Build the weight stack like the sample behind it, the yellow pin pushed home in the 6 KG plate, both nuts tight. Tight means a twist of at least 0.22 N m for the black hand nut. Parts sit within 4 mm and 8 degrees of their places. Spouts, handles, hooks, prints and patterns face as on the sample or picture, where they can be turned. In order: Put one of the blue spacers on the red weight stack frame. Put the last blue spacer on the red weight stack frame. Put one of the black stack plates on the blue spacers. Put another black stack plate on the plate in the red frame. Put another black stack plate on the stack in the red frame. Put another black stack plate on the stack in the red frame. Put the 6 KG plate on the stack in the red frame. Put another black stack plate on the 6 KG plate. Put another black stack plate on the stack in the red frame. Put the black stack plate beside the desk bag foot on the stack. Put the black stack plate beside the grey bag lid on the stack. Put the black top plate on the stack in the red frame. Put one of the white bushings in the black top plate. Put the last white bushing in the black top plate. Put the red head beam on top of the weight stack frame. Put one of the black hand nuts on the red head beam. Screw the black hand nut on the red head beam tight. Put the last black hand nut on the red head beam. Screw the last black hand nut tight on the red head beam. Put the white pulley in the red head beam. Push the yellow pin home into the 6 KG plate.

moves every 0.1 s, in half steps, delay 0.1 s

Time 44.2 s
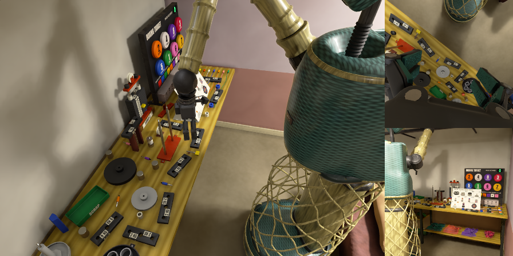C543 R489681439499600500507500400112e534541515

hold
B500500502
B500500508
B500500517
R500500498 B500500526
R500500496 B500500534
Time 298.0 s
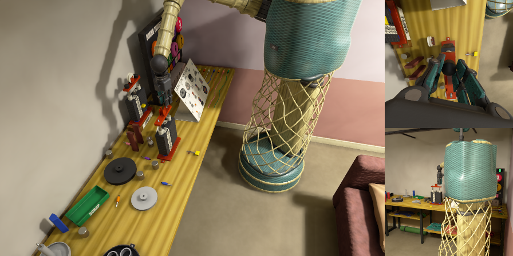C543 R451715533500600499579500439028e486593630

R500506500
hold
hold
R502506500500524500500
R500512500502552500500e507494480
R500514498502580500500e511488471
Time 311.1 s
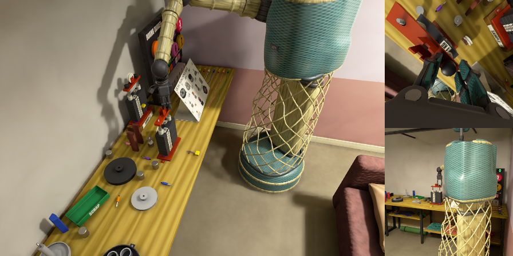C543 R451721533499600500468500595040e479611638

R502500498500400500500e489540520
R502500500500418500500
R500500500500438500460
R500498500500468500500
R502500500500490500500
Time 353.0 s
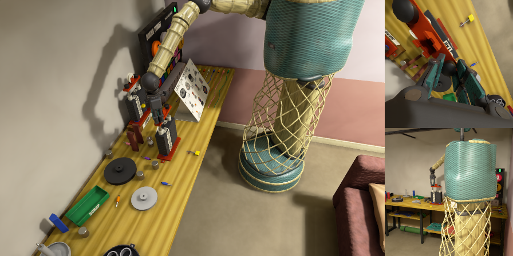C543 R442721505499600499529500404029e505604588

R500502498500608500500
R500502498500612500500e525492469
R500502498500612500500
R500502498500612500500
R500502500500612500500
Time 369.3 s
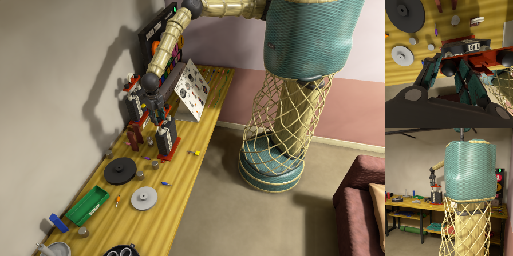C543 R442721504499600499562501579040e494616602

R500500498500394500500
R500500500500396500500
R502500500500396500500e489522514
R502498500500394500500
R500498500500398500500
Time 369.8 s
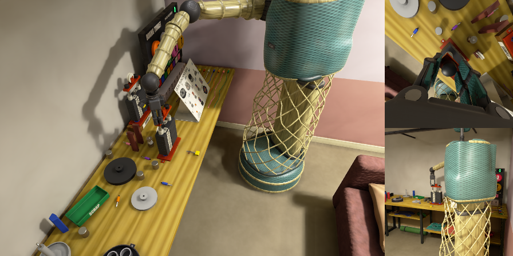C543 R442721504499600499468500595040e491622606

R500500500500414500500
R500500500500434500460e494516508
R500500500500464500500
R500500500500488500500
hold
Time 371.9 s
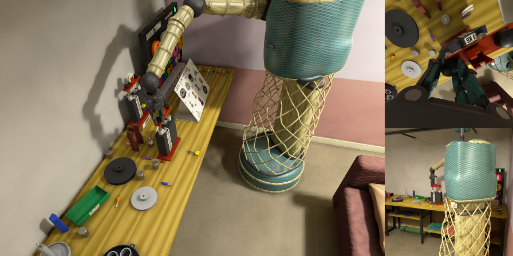C543 R442721505500600499594501535028e498611597

R500502498500612500500e519482477
R500502498500612500500
R500502498500606500500
R500502498500598500500
R500502498500594500500e513494483
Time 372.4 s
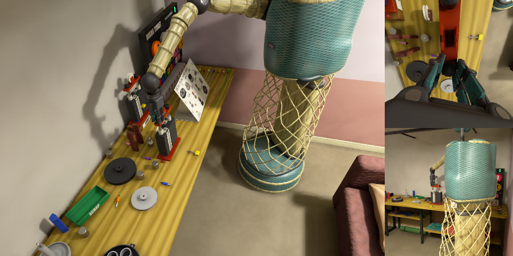C543 R442721505499600499578500438028e504605590

R500502498500600500500
R498502498500606500500
R498502498500610500500e523492471
R500502498500612500500
R498502498500612498500
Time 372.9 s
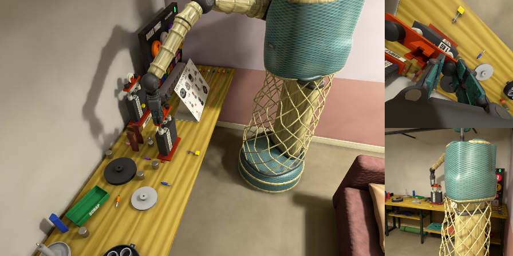C543 R442721505499600499494499400028e509603583

R498502500500614500500
R500502500500612500500
R500502500500612500500e526500467
R500502500500612500500
R500502500500612500500
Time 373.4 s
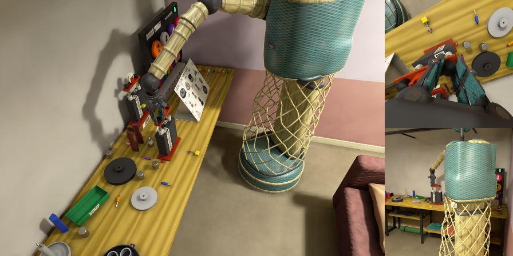C543 R442721505499600499410499456028e517601575

R500502500500612500500
R500502500500608500500
R500502500500586500500e519506479
R500502500500562498500
R500502500500532498500
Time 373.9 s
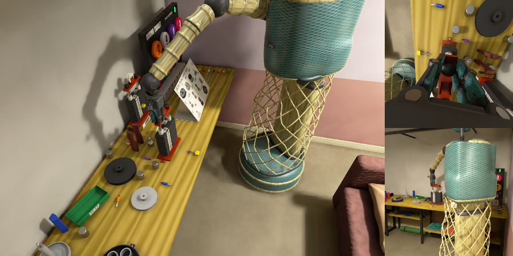C543 R442721505499600499413500549028e524602567

hold
hold
hold
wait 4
R500502500500498498512
hold
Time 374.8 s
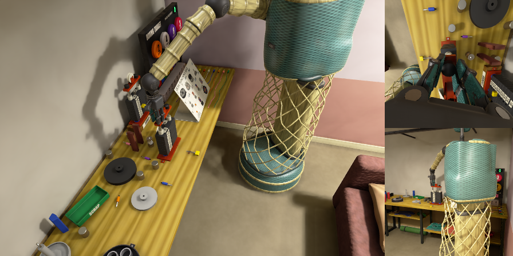C543 R442721505499600500421500561028e525602565

hold
R500498500500500500500
hold
R502496500
R502496500500502500500
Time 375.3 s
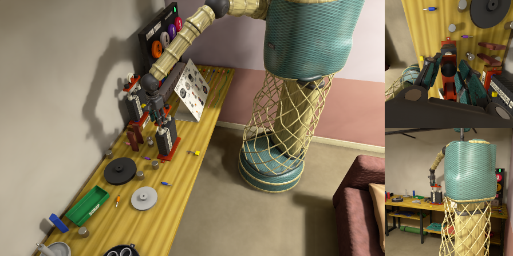C543 R442722505499600500420500561040e525603566

hold
hold
R500500500
R500502500500496500500
R500502500500476500500
R500500500500452500500
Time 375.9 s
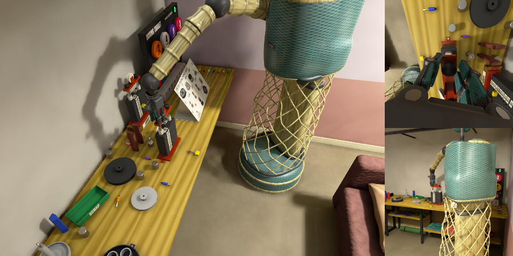C543 R442721505500600500420500560040e525602566

R500500502500424500500e468494533
R500500500500400500500e456494548
R498498500498390500500
R500498500498388500500
R502498500500388500500
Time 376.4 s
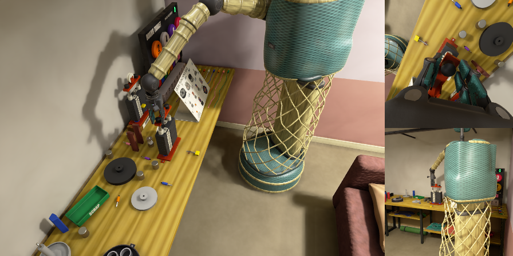C543 R441722505499600500400499491040e517601574

R502500500500388500500e468506535
R500500500500388500500
R498500502500388500500
R500500500500388500500e468512535
R502500498500390500500
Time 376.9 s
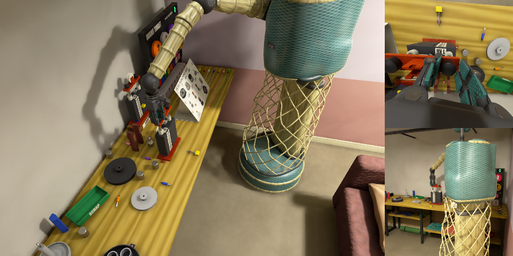C543 R441721505499600499458499409040e510603583

R502500500500398500500
R500498500500404500500
R500498500500404500500
R502500500500398500500
R502502500500392500500
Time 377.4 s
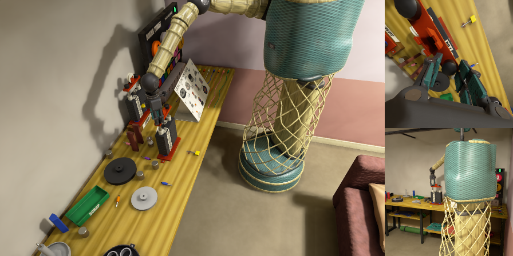C543 R442721504499600499551500414040e503606590

R500500500500390500500
R500500500500388500500
R502500500500388500500
R502500500500388500500e479524525
R500498500500388500500
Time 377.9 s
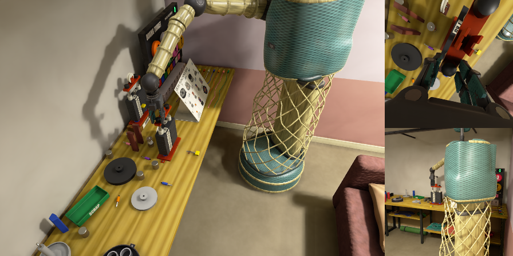C543 R442722505499600499600501499040e498610596

R500500500500390500500
R500500500500392500500
R500500498500392500500e485524519
R500500500500394500500
R500502500500394500500
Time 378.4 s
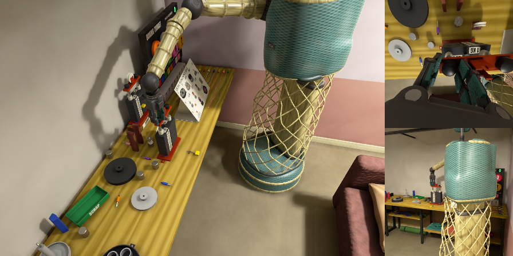C543 R442721504499600500552501585040e494616602

R502500500500392500500e489520516
R502500500500394500500
R502500500500394500500e487526515
R502498500500398500500e481544527
R500500500500416500500e483546527
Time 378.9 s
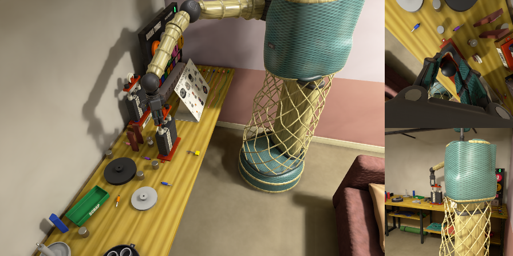C543 R442721504499600500457500590040e491622606

R498502502500440500460
R500500500500468500500
hold
hold
hold
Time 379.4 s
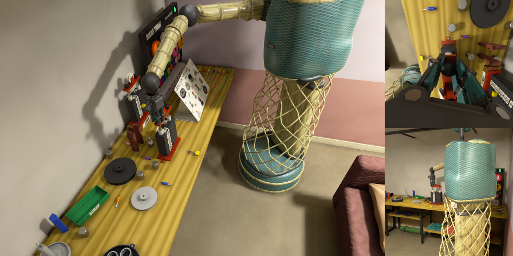C543 R442722504499600500420500561028e489628610

hold
R500498500500524500500
R500500500500550500500e500500498
R500500500500576500500
R500500500500594500500
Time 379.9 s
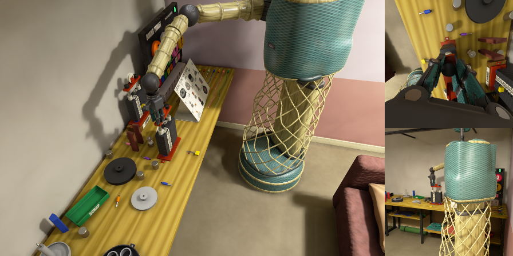C543 R442722504499600500433500574028e489628609

R500500500500602500500
R500500500500604500500e506484494
R500500498500606500500
R500500500500606500500
R500500498500604500500e508482490
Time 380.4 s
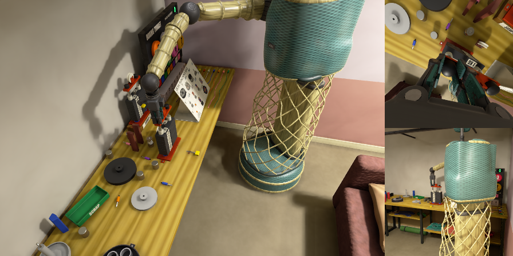C543 R442722505500600500520500598028e491623607

R500500498500606500500
R500500498500606500500e509484488
R500500498500606500500
R500500498500606500500
R500500498500608500500e511482484
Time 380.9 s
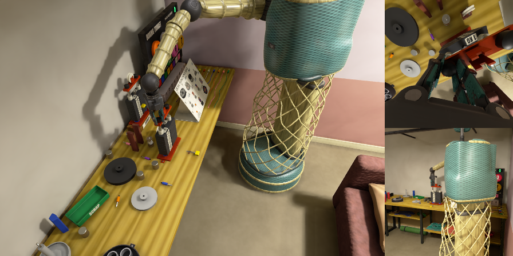C543 R442722505500600499593500538028e493618603

R500500498500610500500
R500500498500610500500
R500500498500610500500e517478479
R500500498500612500500
R500500498500612500500e517482477
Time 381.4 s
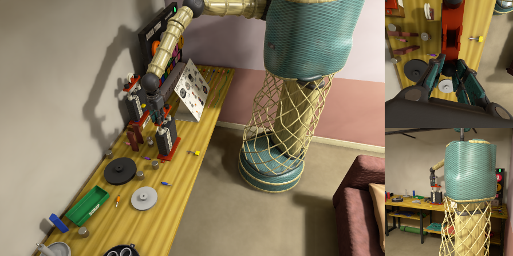C543 R442722505500600499581500441028e496613599

R500500498500610500500
R500500498500610500500
R498500498500610500500e519484473
R498500498500610500500
R498500500500610500500
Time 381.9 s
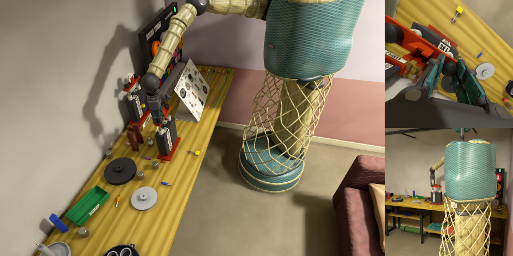C543 R442722505499600499491499400028e502607592

R500500500500612500500
R500500498500610500500e523488475
R500500498500610500500
R500500500500610500500
R500500500500610500500
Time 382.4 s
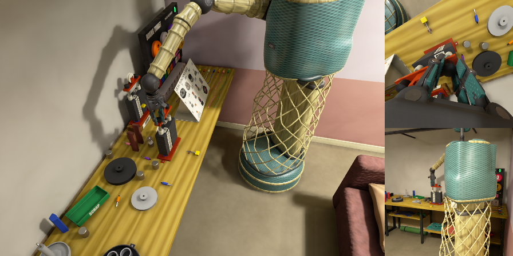C543 R442722505499600499410499457028e508603584

R500500500500610500500
R500500500500598500500e521498473
R500500500500578500500
R500500500500548500500
R500500500500522500500
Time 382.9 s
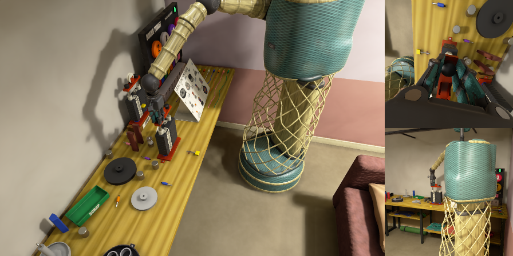C543 R442722505499600500411500546028e515602576

hold
hold
R500500500500502500512
R500498500
hold
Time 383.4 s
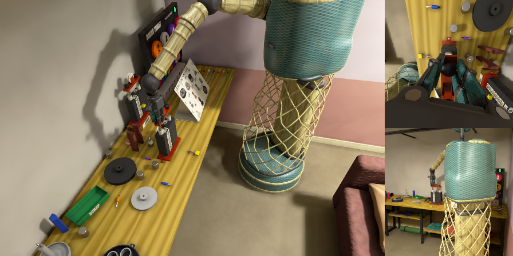C543 R442722505499600499416500554033e516602575

hold
R500498500500498500500
R500498500500482500500
R500500500500462500500
R502500500500440500500
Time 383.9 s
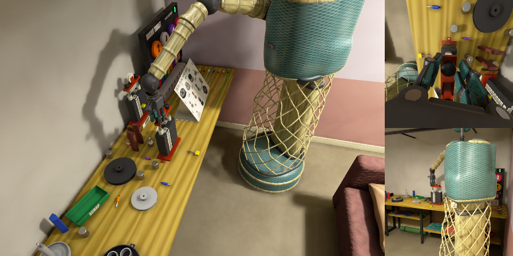C543 R442722505499600499413500549040e515601576

R502500500500424500500
R500500500500416500500e475506529
R500500500500418500500
R500500500500434500500
R500500500500452500460
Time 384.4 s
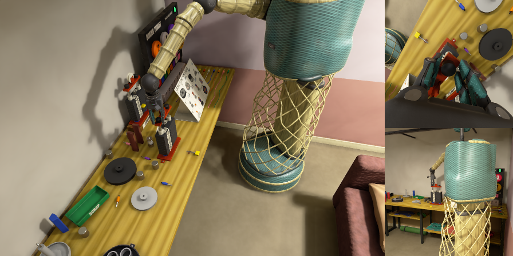C543 R442722505499600500401499484040e510602582

R502500498500474500500
hold
hold
hold
hold
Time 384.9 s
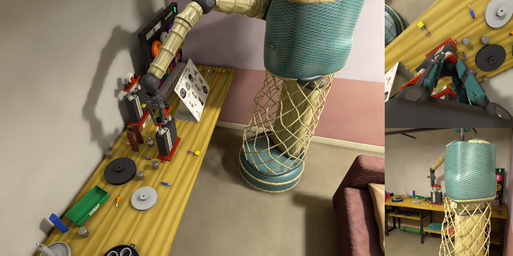C543 R442722505499600500408499462028e509603583

R500500500500514500500
R500502500500530500500
R500502500500538500500
R500502500500538500500
R500502498500526500500
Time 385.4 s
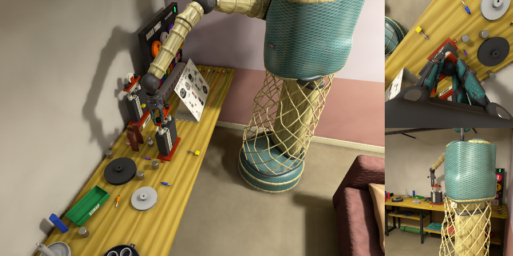C543 R442722505499600500402499479028e510603582

hold
hold
R500502500500506500514
hold
hold
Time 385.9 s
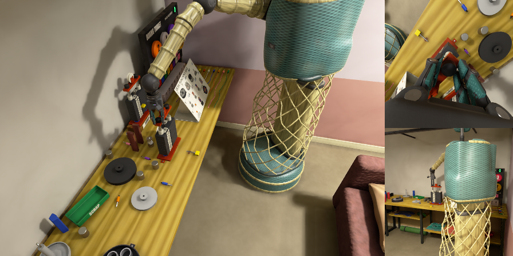C543 R442722505499600500401499485042e511602581

hold
R500496500
R498484500500502500500e496494510
R494468500e497486512
R480450501500504500500
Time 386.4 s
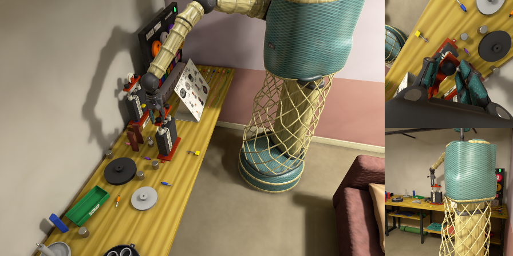C543 R441720505499600500401499487042e511602581

R464442500500506500500
R444460505500510500500
R429490513500514500500
R431524525500516500500
R442550539500516500497
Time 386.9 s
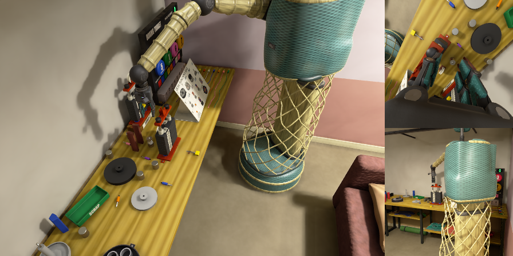C543 R428711507499600500400499496042e508605583

R467570557500516500500
R490584574500518500500
R508590580498516502500e478490537
R516592585500514502500e478490539
R520592583500514500500
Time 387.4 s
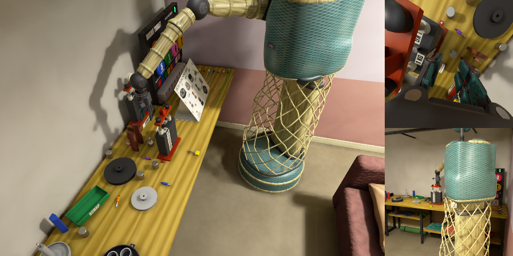C543 R423732524499600499401500511039e502612590

R520594583500514500500
R516594581500514500500
R510594579500516500500
R507594566500514500500
R503590554502510500500e483550515
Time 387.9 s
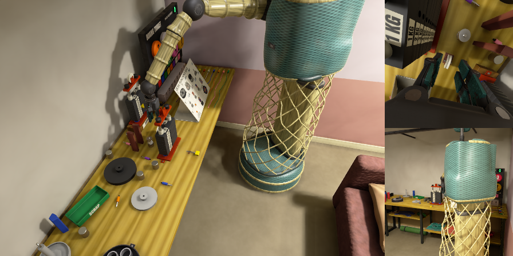C543 R427758546500600499403500525039e496615597

R502570534502506500500e485546513
R501544514e494532504
R502520502
hold
hold
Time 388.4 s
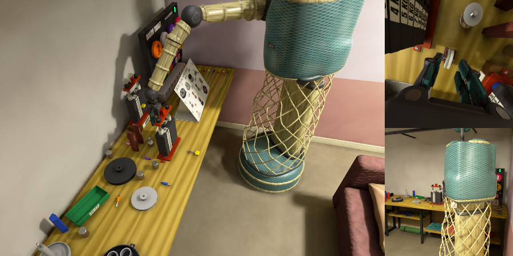C543 R427772552500600500404500529039e493626599

hold
R500514500
R500528500498502500500
R502540500
R500542500
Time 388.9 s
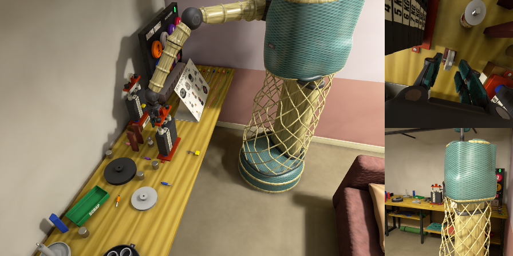C543 R427776552500600499404500530039e493628599

R502538500
R500524500
R500510500
hold
hold
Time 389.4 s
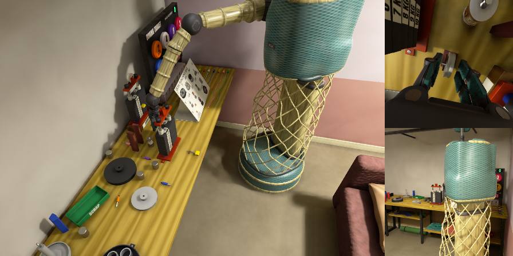C543 R427783552500600499404500530039e493636599

R502500500500500500461
hold
hold
hold
hold
hold
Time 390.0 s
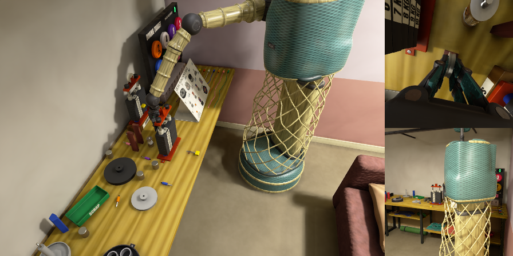C543 R428783552500600499404500530013e493636599

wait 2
R500480498
R500458496
R503422486e508434498
R507396476e512416499
R508376462e520406493
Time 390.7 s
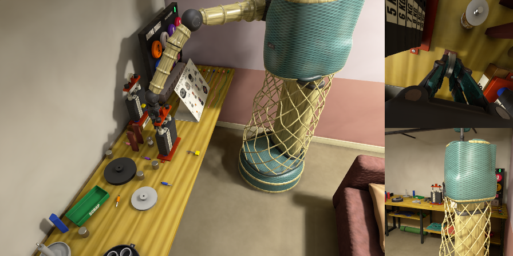C543 R428774551499600499404500530013e494628598

R508374454e527412487
R504372452e529418489
R502372452e528424493
R504370456e530424495
R508370458e532424496
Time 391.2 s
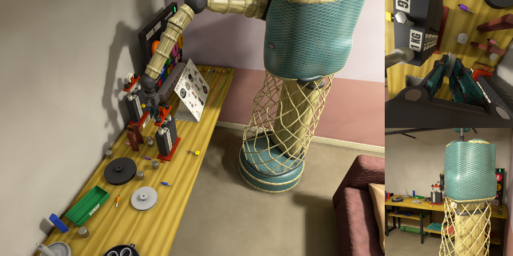C543 R429741540499600499404500530013e500604596

R520374457e538424494
R534380452e544424492
R551390448e551426488
R559400449e551432486
R554430455
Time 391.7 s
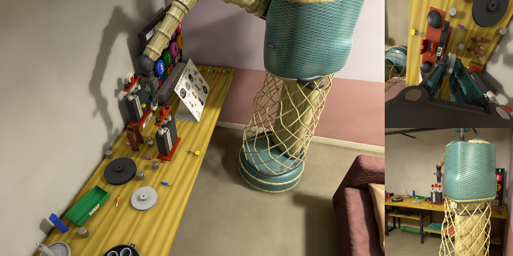C543 R436708528499600499404500529013e512583594

R546462464
R527498477
R513520489500502500500
R504520496
hold
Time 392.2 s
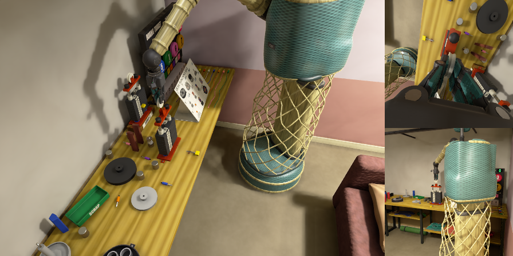C543 R446700519499600499405500530013e519577589

hold
hold
R500508500
R500520502500498498500
R500530502
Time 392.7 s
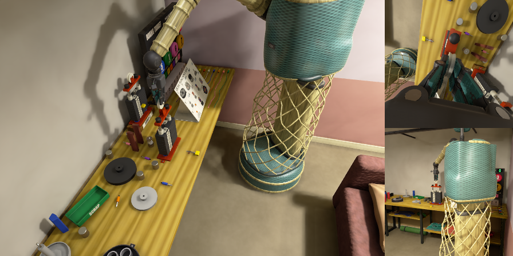C543 R446701519499600499405500530013e519578589

R500532500
R500530500
R500526500
R500520500
R500516500e494508502
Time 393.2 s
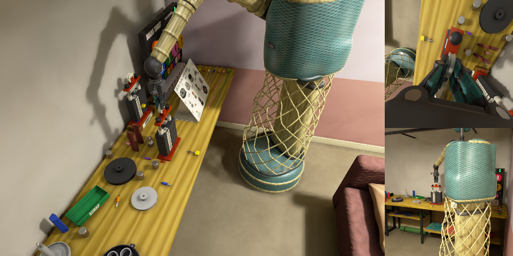C543 R446709519500600499404501530013e516582587

R502508500e494504504
hold
hold
hold
R500500500
R500500500500500500527
